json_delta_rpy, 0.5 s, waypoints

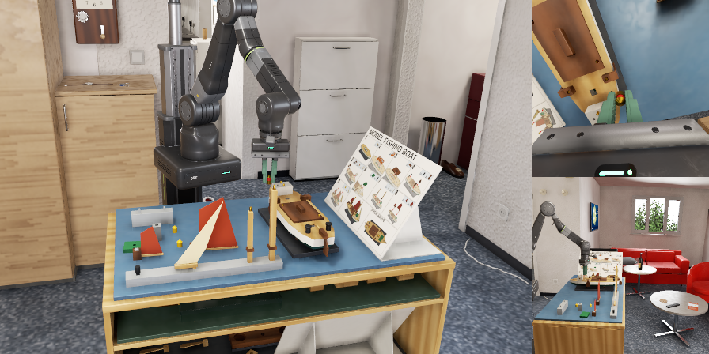R 542 28 164, -1 -1 -100, -43 -90 1, 14. Base. Camera 1787 -701 713, -81 47 -35, 49 87 3

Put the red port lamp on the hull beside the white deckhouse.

{"arm": {"position": {"x": -9.9, "y": 29.1, "z": -40.1}, "rotation": {"roll": 0.4, "pitch": -0.2, "yaw": -0.5}, "grip": 0.00}, "base": {"forward": 0.1, "left": 0.2, "turn_left": 0.0}}
